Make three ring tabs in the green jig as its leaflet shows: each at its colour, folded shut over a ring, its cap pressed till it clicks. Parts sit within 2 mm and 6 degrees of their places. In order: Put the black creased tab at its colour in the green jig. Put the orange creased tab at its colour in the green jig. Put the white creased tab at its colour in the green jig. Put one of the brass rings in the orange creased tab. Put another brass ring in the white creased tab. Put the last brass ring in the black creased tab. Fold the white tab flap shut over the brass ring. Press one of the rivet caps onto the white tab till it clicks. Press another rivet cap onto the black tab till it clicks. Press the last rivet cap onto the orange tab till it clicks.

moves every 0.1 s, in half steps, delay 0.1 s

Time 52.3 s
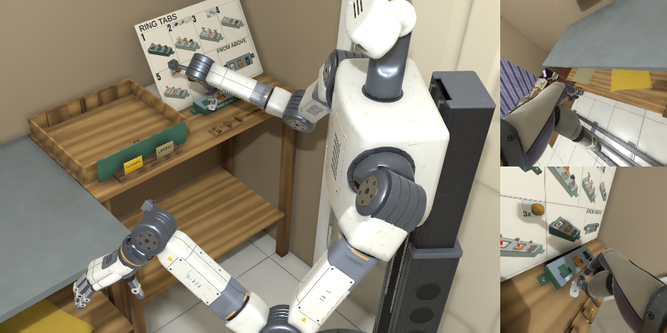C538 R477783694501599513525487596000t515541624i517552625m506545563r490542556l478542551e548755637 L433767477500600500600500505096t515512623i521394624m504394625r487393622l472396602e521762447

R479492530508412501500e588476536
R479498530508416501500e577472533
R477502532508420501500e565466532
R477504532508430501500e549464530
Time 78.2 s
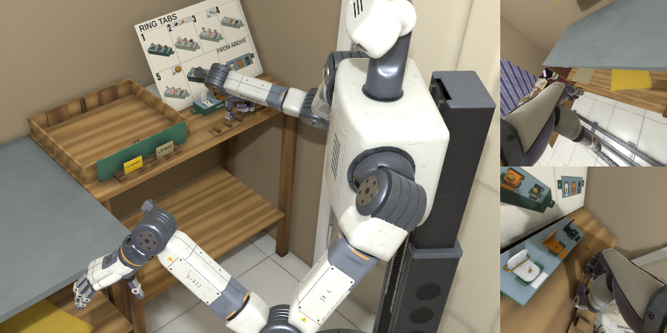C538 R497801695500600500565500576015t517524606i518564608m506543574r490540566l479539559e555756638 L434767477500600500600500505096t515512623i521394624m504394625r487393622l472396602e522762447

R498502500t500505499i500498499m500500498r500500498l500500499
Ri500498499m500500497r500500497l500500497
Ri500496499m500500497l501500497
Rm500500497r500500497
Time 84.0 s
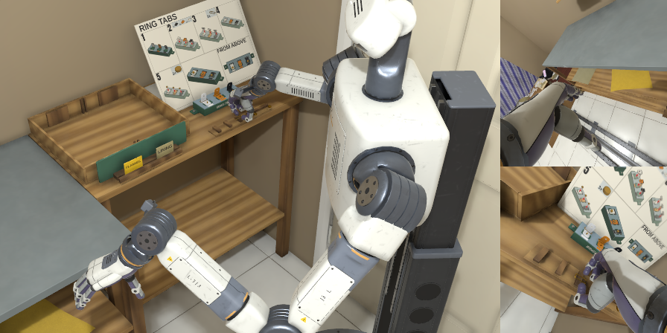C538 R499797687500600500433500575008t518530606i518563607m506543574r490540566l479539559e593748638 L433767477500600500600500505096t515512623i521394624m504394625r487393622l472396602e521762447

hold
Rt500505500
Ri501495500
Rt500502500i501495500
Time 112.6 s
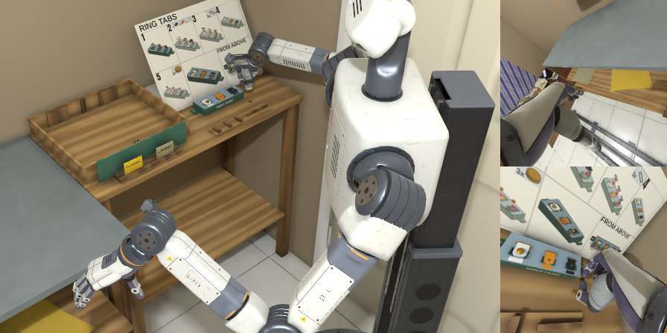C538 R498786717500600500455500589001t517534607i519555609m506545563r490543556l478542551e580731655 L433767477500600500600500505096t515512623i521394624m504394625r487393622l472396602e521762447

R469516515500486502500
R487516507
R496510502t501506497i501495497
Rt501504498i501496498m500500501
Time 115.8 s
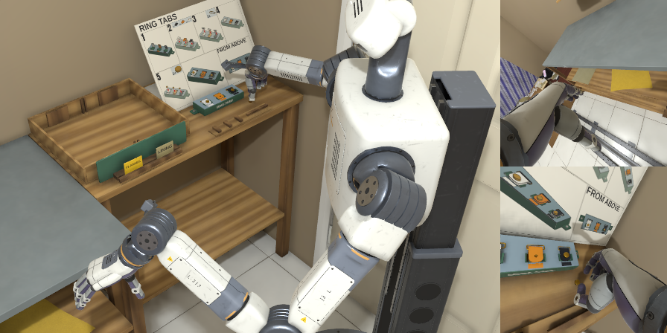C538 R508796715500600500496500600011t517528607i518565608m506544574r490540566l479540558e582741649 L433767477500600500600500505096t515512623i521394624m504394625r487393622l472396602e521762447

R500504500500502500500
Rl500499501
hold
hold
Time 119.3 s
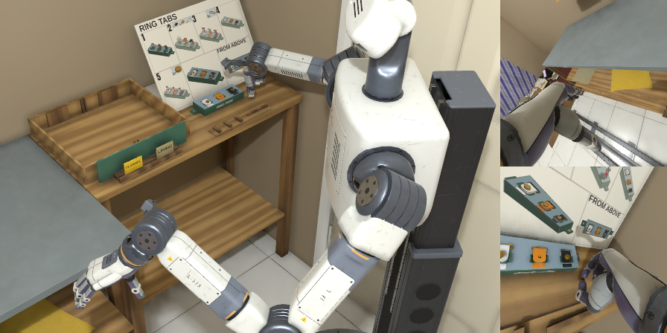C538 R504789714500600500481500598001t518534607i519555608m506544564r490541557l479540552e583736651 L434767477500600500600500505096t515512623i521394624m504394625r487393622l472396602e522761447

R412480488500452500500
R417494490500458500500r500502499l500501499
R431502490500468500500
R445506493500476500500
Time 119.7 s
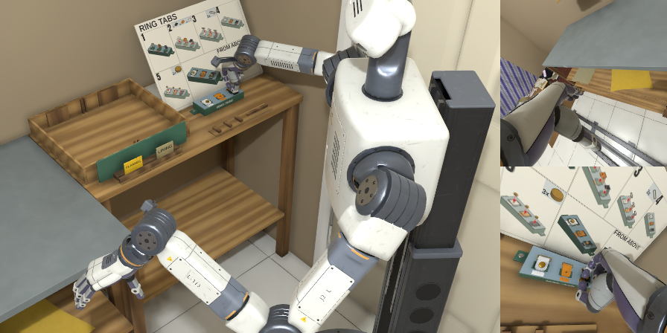C538 R487787712500600500453500588001t518534607i519555608m506545563r490543556l478542551e575732655 L433767477500600500600500505096t515512623i521394624m504394625r487393622l472396602e522761447

R465512493500486500500
R482514498500494502500
R494512499
hold
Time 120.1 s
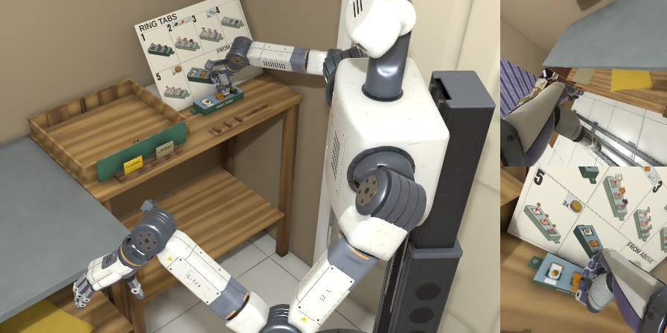C538 R482789711500600500447500585001t518534607i519555608m506545563r490543556l478542551e571732656 L433767477500600500600500505096t515512623i521394624m504394625r487393622l472396602e522761447

hold
hold
R500508500
R500516500e498498502
R500520500
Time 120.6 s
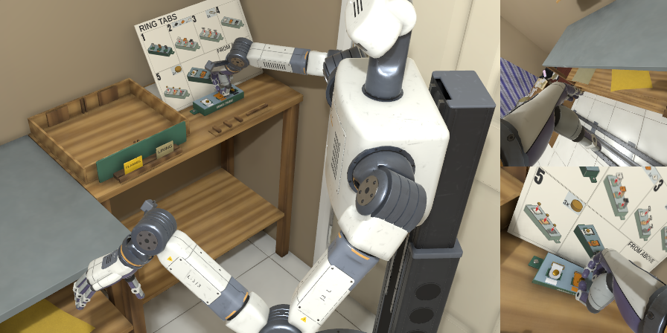C538 R482790711500600500448500585001t518534607i519555608m506545563r490543556l478542551e571732656 L433767477500600500600500505096t515512623i521394624m504394625r487393622l472396602e522761447

R500518500
hold
R500506500
hold
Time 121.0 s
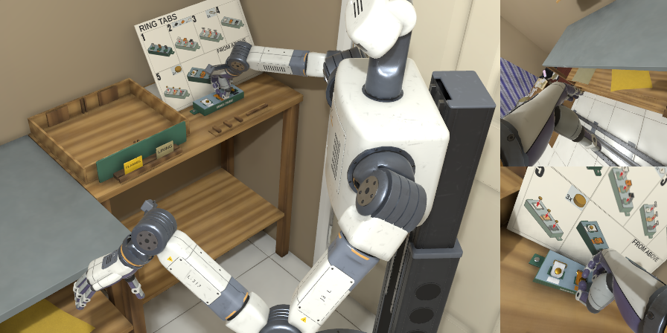C538 R482793711499600500448499585001t518534606i519555608m506545563r490543556l478542551e571732656 L434767477500600500600500505096t515512623i521394624m504394625r487393622l472396602e521762447

hold
R500502500t500504498i501495497
R500500500t500502499i500498499
Rt500499500i500501500
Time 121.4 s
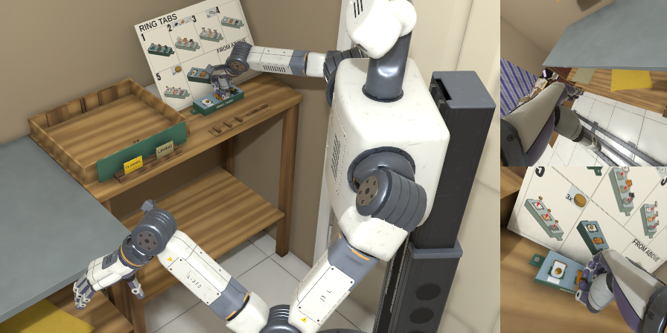C538 R482793711500600500448499585001t518534606i519555608m506545563r490543556l478542551e571732656 L433767477500600500600500505096t515512623i521394624m504394625r487393622l472396602e521762447

R500496500t500496500i500503500
R498488500500506500500t500494500i499506500
R496480498500514500500t499486500i498517500m500499505r500498504l500498504
R489482493500532500500t499491500i498514500m500498507r500499503l500499503
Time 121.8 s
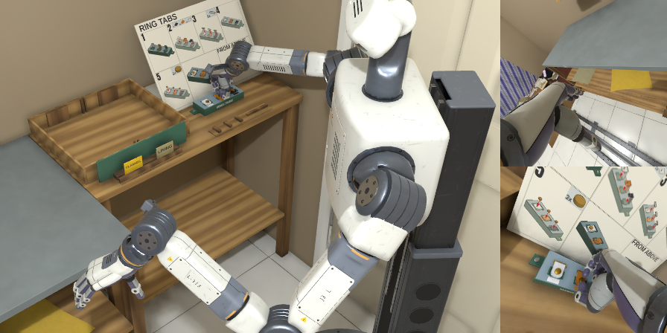C538 R482791711500600500450500587008t518529606i518560608m506545563r490543556l478542551e570732656 L433767477500600500600500505096t515512623i521394624m504394625r487393622l472396602e521762447

R483488490500550498500m500499509r500498507l501498506
R477492488500564500500m500500506r500500504l501499503
R477496488500574500500m500501504r500500504l500500502
R477498488500578500500r500500502l500500502
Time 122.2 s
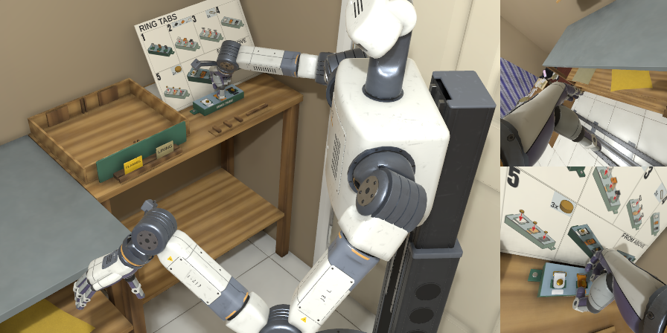C538 R479789709499600500484500599021t517521606i517572608m506543572r490541562l479539556e559736654 L433767477500600500600500505096t515512623i521394624m504394625r487393622l472396602e521762447

R479498488500578498500r500500502l501499502
R477500488500580498500m500500501r500500502l501499503
R477502486500578498500r500500502
R477504486500570500500r500499501
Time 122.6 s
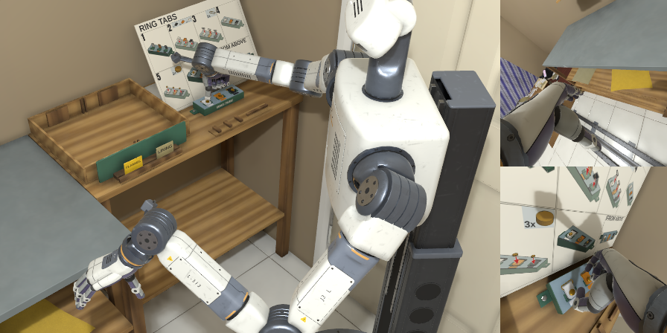C538 R474789707500600500538500592022t517521606i517572608m506544574r490541565l479539559e539740648 L433767477500600500600500505096t515512623i521394624m504394625r487393622l472396602e521762447

R479506486500560500500r500499501
R485510489500540498500
R489510493500524498500
R496508498
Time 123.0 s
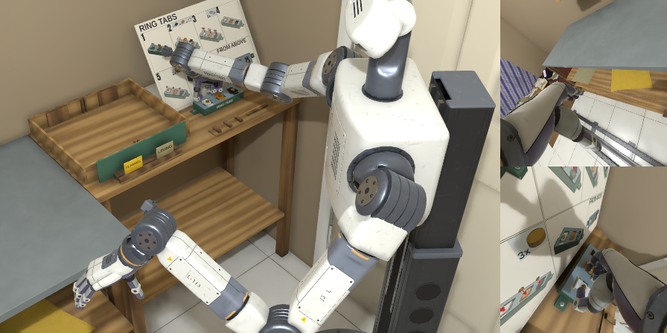C538 R471790704500600500569500572022t517521606i517572608m506544574r490540566l479539560e524738643 L433767477500600500600500505096t515512623i521394624m504394625r487393622l472396602e521762447

hold
hold
R500500500
hold
hold
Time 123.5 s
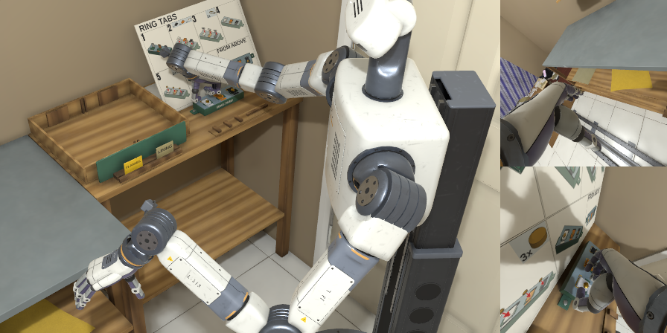C538 R470791704500600500571500571022t517521606i517572608m506544574r490540566l479539560e523738642 L433767477500600500600500505096t515512623i521394624m504394625r487393622l472396602e521762447

R500508500500502500500
R500514500
R500518500500502500500
R500516500
R500510500
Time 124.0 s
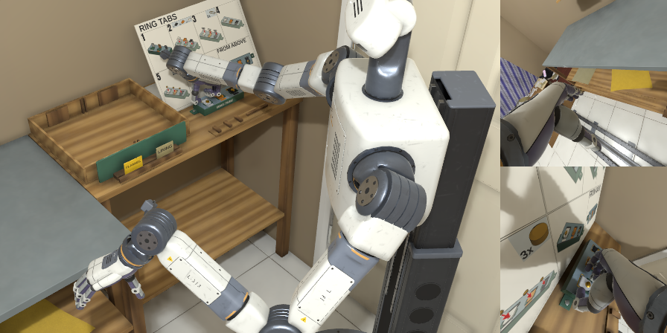C538 R470793704500600500572500570022t517521606i517572608m506544574r490540566l479539560e522738641 L433767477500600500600500505096t515512623i521394624m504394625r487393622l472396602e521762447

hold
hold
hold
Rt501505500i501495500
hold
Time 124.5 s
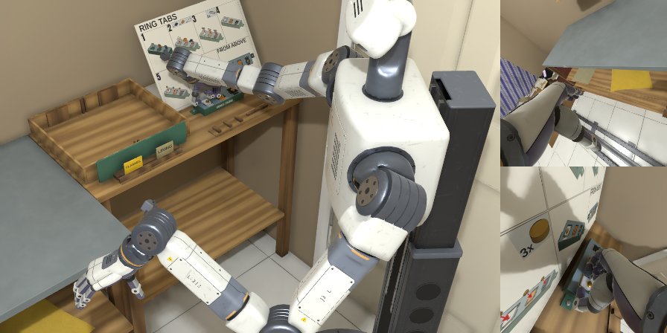C538 R470794704500600500572500570020t517522606i517571607m506544574r490540566l479539560e522738641 L433767477500600500600500505096t515512623i521394624m504394625r487393622l472396602e521762447

hold
Rt500502500i500496501
Ri500496501
Rt500502500i500496500
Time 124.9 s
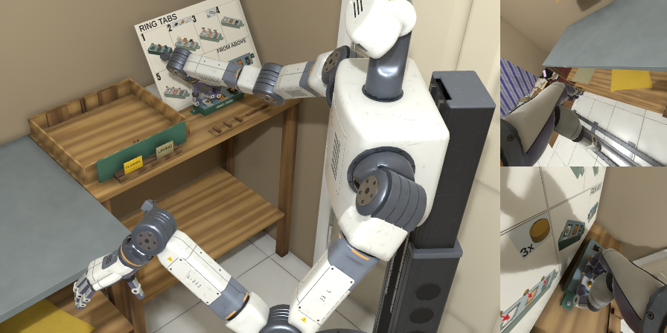C538 R470794704500600500572500570014t517526607i517565608m506544574r490540566l479539560e522738641 L433767477500600500600500505096t515512623i521394624m504394625r487393622l472396602e521762447

Rt500500499i500499499
Rt500503498i501497498m500500497r500500497l500501498
Rl501500497
Rt500504499i501496499m500500497r500500497
Rm500500497r500500497l501500497
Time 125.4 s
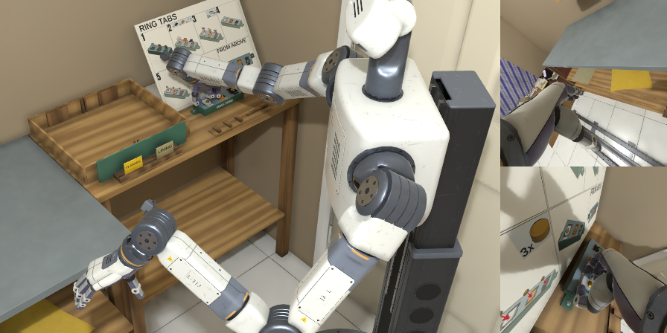C538 R470794704500600500572500570013t518527606i518566607m506544572r490540564l479539557e522738641 L433767477500600500600500505096t515512623i521394624m504394625r487393622l472396602e521762447

Rm500500497r500500497
Ri500495499m500500497r500500497l500500498
R500502500500502500500m500500497r500500497l500500498
R498502498500514500500
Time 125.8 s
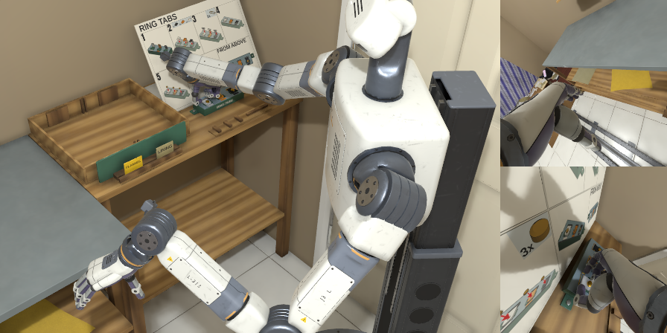C538 R470794704500600500572500570013t518527607i517566608m506544568r490540560l479539555e522738641 L433767477500600500600500505096t515512623i521394624m504394625r487393622l472396602e521762447

R496500496500526500500m500500497r500501498l500501499
R496500496500522500500
hold
Rm500501499r499501499l500501499
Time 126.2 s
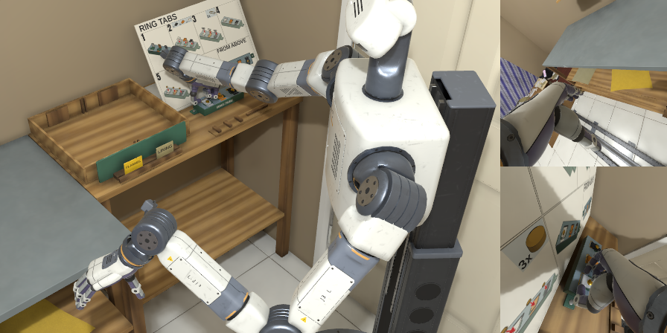C538 R470794704500600500580500560013t518527607i517566608m507544565r491541558l479540553e516735640 L433767477500600500600500505096t515512623i521394624m504394625r487393622l472396602e521762447

hold
hold
hold
Rt500502499i501496499r500501500
Rt500501500i500499500r500501500
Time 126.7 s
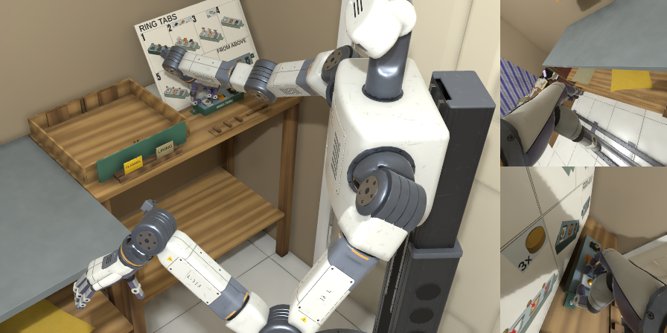C538 R470794704500600500580500560014t518527607i517566608m506545564r490542558l478541552e516735640 L433767477500600500600500505096t515512623i521394624m504394625r487393622l472396602e521762447

Rt500499500i500501500r500499500
Rt500496500i500503500r500499500
Rt499494501i499506500
Rt499496500i499508500m500499504r500500503l500499503
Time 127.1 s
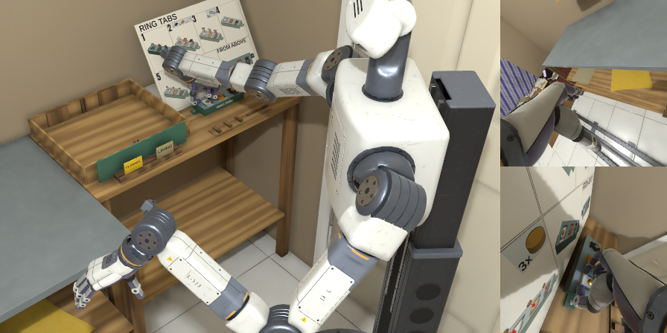C538 R470794704500600500580500560018t517523607i517568608m506545564r490541558l478541552e516735640 L433767477500600500600500505096t515512623i521394624m504394625r487393622l472396602e521762447

Ri499507500m500499507r500500504l500499504
Rt499499499m500499507l500499503
R500498500t500500499m500500506r500500502l500500502
R502486502500498500500i500501500r500500502l500500502
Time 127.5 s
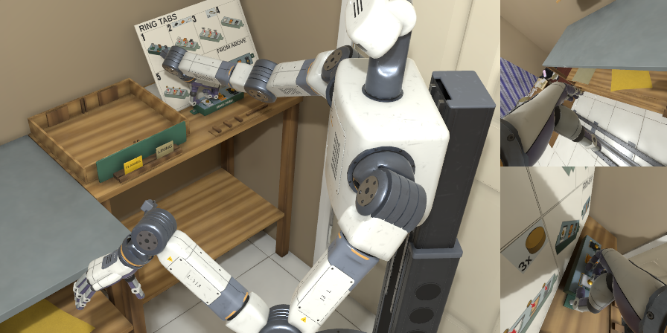C538 R470794704500600500580500560023t516521606i516575608m506544572r490541562l478540556e516735640 L433767477500600500600500505096t515512623i521394624m504394625r487393622l472396602e521762447

R509472507500496500500i500499500r500500502
R526472524500492500500i500498500m500500501r500500502l501500502
R542480536498486500500r500500502
R546492542500484500500r500500502
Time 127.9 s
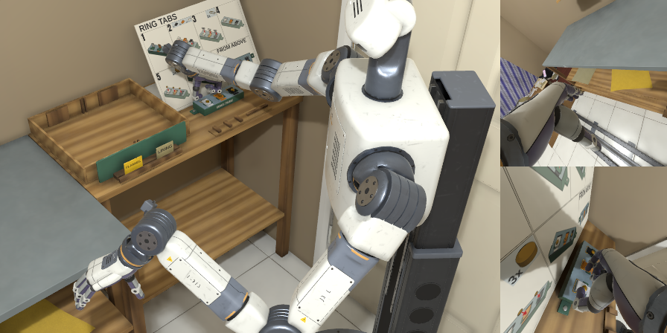C538 R474789708500600500577500564022t517521606i516573608m506544574r490541564l479540558e523736644 L433767477500600500600500505096t515512623i521394624m504394625r487393622l472396602e521762447

R540502536500486500500i500499500l500500501
R526510524500492500500r500499501l500499501
R513512515
R505510506
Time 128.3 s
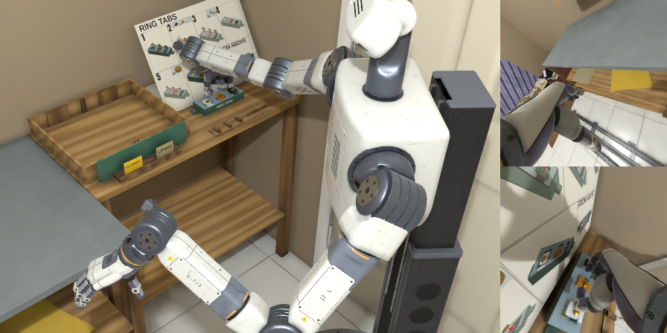C538 R480790713500600500572500569022t517522606i517572608m506544574r490540566l478539560e529736647 L433767477500600500600500505096t515512623i521394624m504394625r487393622l472396602e522762447

hold
R500502498
hold
hold
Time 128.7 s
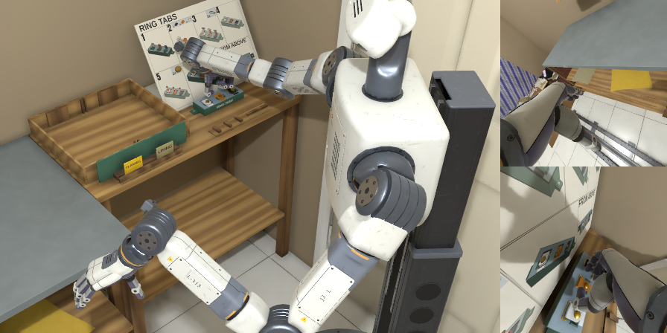C538 R480791713500600500572500569022t517522606i517572608m506544574r490540566l478539560e529737646 L433767477500600500600500505096t515512623i521394624m504394625r487393622l472396602e521762447

hold
R500506500500498500500
R500514500
R500518500
R500516500
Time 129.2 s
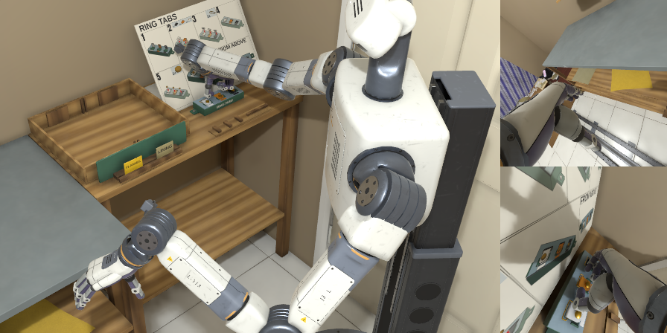C538 R480793713500600500572500570022t517522606i517572608m506544574r490540566l478539560e529737646 L433767477500600500600500505096t515512623i521394624m504394625r487393622l472396602e521762447

R500510502
hold
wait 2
Rt501505500i501495500
hold
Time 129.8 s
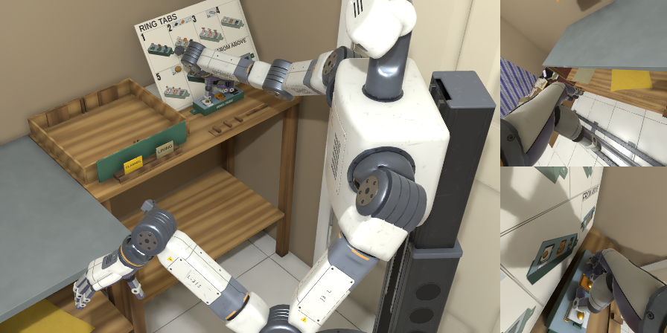C538 R480794713500600500572500570021t517522606i517572607m506544574r490540566l478539560e529737646 L433767477500600500600500505096t515512623i521394624m504394625r487393622l472396602e521762447

hold
Ri500496501
Rt500502500i500496501
Rt500502500i500496500
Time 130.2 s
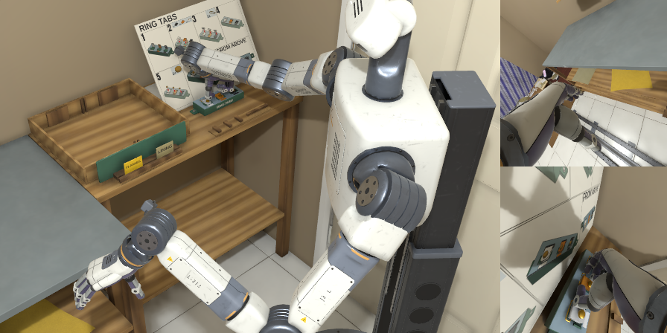C538 R480794713500600500572500570014t517526606i518566607m506544574r490540566l478539560e529737646 L433767477500600500600500505096t515512623i521394624m504394625r487393622l472396602e521762447

Rt499500499i500499499
Rt500503498i501497498m500500497r500500498l501501498
Rr500500497
Rt501504499i501496499m500500497l501500497
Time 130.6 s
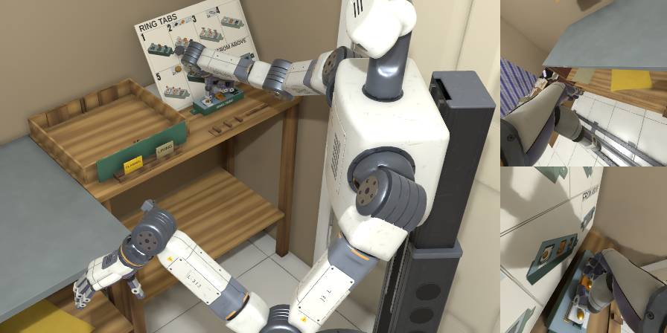C538 R480794713500600500572500570014t517526606i518566607m507544572r490540565l479539559e529737646 L433767477500600500600500505096t515512623i521394624m504394625r487393622l472396602e521762447

Rt500503499m500500497r500500497l500500497
Ri500495499m500500497r500500497
Rm500500497l500500498
R498502500500502500500m500500497r500500497l500501498
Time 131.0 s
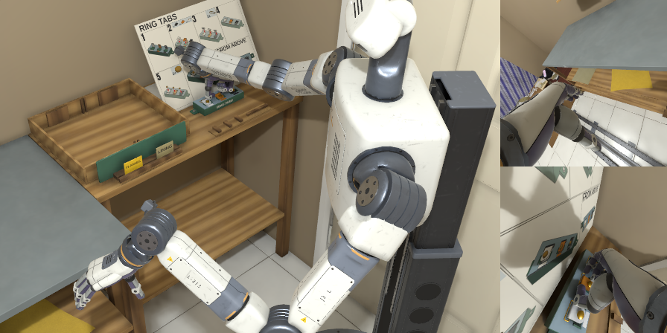C538 R480794713500600500572500570013t517526607i518566608m507544569r490540561l479540555e529737646 L433767477500600500600500505096t515512623i521394624m504394625r487393622l472396602e521762447

R498500498500510500500
R496500496500518500500m500500497r500501498l500501498
R498500498500516500500
R498500498
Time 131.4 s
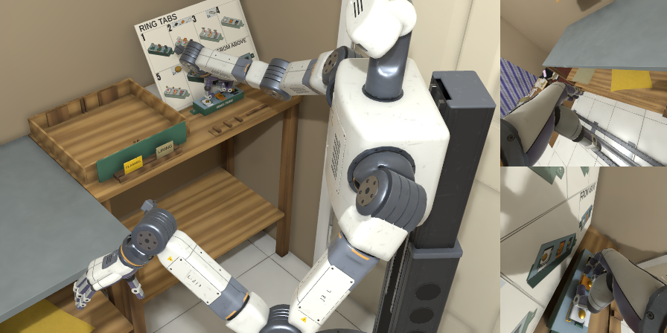C538 R480794713500600500577500564013t517526607i517566608m507544565r490540559l478541553e525736645 L433767477500600500600500505096t515512623i521394624m504394625r487393622l472396602e521762447

R500500500m500501499r500501499l500501499
hold
hold
hold
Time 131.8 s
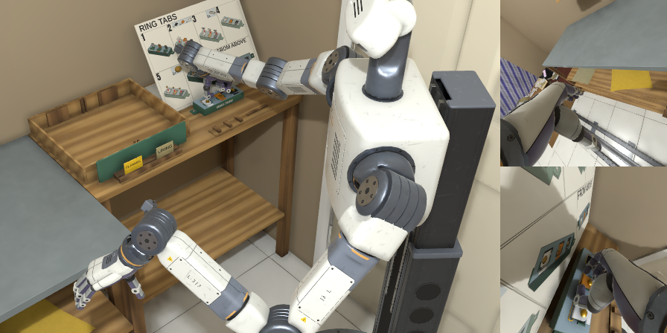C538 R480794713500600500578500563014t517526607i517566608m507545564r490541557l478542552e524735645 L433767477500600500600500505096t515512623i521394624m504394625r487393622l472396602e521762447

Rt500502499i500497499
Rt500499500i500499500
Rt500498500i500502500
Rt499495501i499505500
Rt499493501i499509500m500499503r500500502l500500501
Rt499495500i499508500m500499506r500498503l500500503
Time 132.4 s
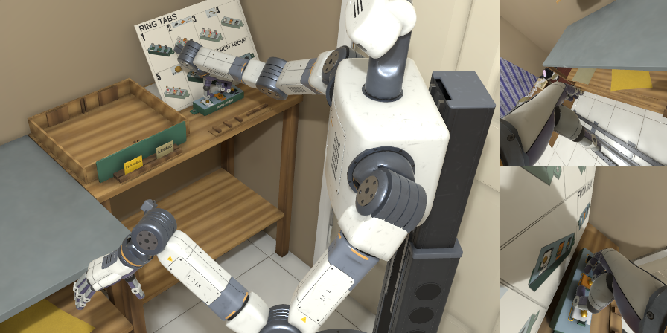C538 R480794713500600500578500563021t517522607i517570608m507544564r490541558l478542552e524735645 L433767477500600500600500505096t515512623i521394624m504394625r487393622l472396602e521762447

Rt500496500i500506500m500499507r500499506l501498505
Rt500499499i500502500m500500506l500499503
R500488500500498500500m500500504r500500504
R500466500500492500500m500500503l500500502
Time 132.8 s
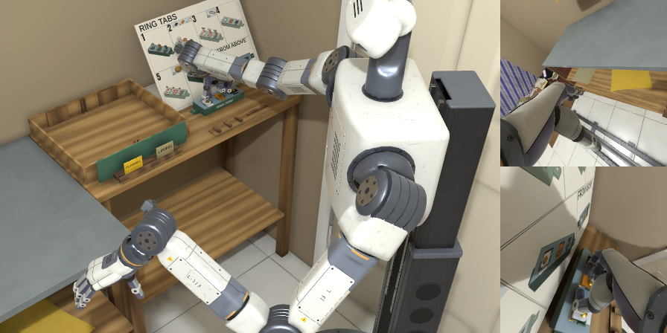C538 R480793713500600500578500563026t516519607i517576608m507544572r490540564l478540556e525735645 L433767477500600500600500505096t515512623i521394624m504394625r487393622l472396602e521762447

R506446495500482500500i500499500r500500502
R517434484500468500500
R528432473498456500500l501499502
R538450458498448500500l500499501e619518523
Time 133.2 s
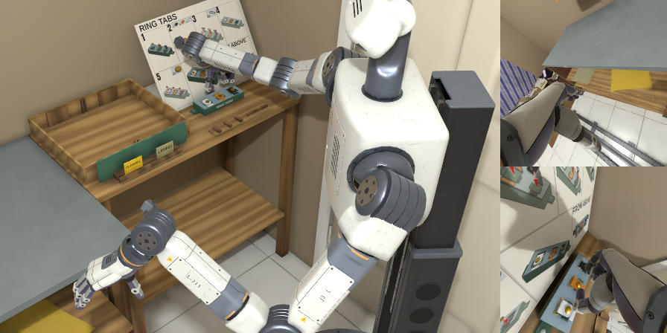C538 R482781710500600501563500577025t516519607i517575608m507543574r490540566l478540558e540738650 L433767477500600500600500505096t515512623i521394624m504394625r487393622l472396602e521762447

R547478445498446500500e625524508
R556494436500444500500l500500501
R560496434498444500500
R562494432498446500500
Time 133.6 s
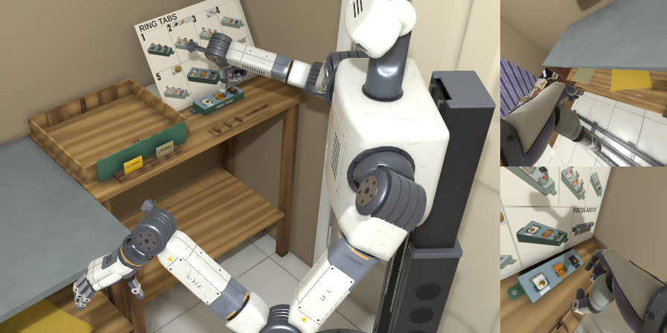C538 R493778698500600500529500596025t516519606i517575608m507543574r490540566l478539560e565742650 L433767477500600500600500505096t515512623i521394624m504394625r487393622l472396602e522762447

R553486443500458500500
R536478460500474500500
R516482480500488498500
R505494493498496498500
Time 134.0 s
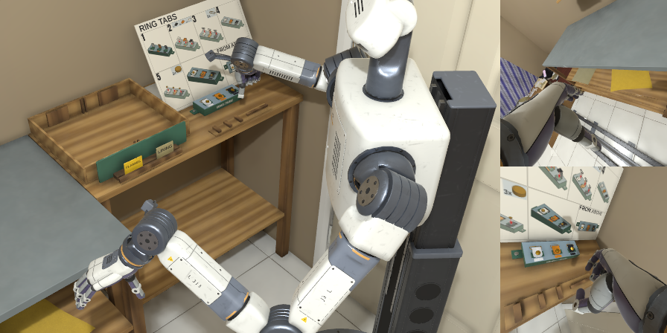C538 R501774690500600501508499600025t516519606i517575608m507543574r490540566l479539560e579743647 L434767477500600500600500505096t515512623i521394624m504394625r487393622l472396602e522762447

hold
hold
hold
hold
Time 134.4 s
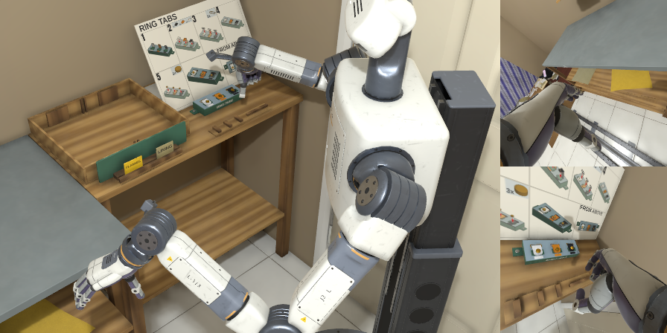C538 R501774689500600500508500600025t516519606i517575608m507543574r490540566l479539560e579743647 L433767477500600500600500505096t515512623i521394624m504394625r487393622l472396602e522762447

hold
hold
hold
hold
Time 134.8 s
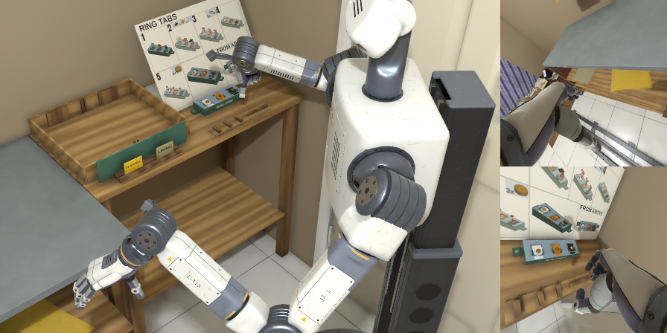C538 R501774689500600500508500600025t516519606i517575608m507543574r490540566l479539560e579743647 L433767477500600500600500505096t515512623i521394624m504394625r487393622l472396602e522762447

hold
hold
hold
hold
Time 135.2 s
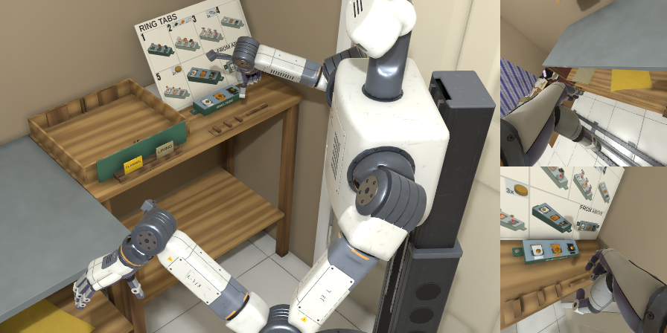C538 R501774689500600500508500600025t516519606i517575608m507543574r490540566l479539560e579743647 L433767477500600500600500505096t515512623i521394624m504394625r487393622l472396602e522762447

done
